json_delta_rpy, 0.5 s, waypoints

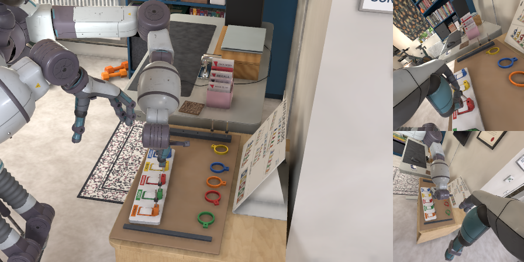R 477 -342 524, 0 0 -100, 72 70 0, 119, tips 21 -14 152, 30 130 154, 6 130 155. L 588 67 118, -1 12 -99, 12 -99 -12, 0, tips 24 -47 132, 28 -67 135, 9 -56 78. Camera 739 -1412 1230, -2 84 -55, 100 4 3

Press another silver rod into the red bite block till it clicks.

{"right": {"position": {"x": -0.1, "y": 0.3, "z": 0.0}, "rotation": {"roll": 0.1, "pitch": 0.0, "yaw": 0.0}, "thumb": {"thumb_x": -0.1, "thumb_y": 0.1, "thumb_z": 0.0}, "index": {"index_x": 0.1, "index_y": -0.1, "index_z": 0.0}, "middle": {"middle_x": -0.1, "middle_y": -0.1, "middle_z": 0.0}}, "left": {"position": {"x": -0.9, "y": -2.5, "z": -5.0}, "rotation": {"roll": -0.3, "pitch": 0.1, "yaw": 0.0}, "thumb": {"thumb_x": 0.8, "thumb_y": -4.3, "thumb_z": -1.9}, "index": {"index_x": 1.1, "index_y": 3.1, "index_z": -1.8}, "middle": {"middle_x": 0.0, "middle_y": 0.7, "middle_z": 0.6}}}
